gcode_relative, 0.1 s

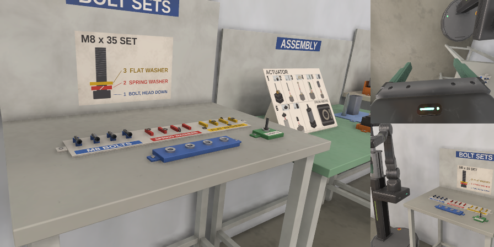R 159 -438 1171, 0 0 -100, 0 100 0, 110. Base. Camera 258 -590 1116, 68 68 -29, 72 -70 6

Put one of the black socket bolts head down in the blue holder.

G91 G1 X0.3 Y-0.1 Z0.5
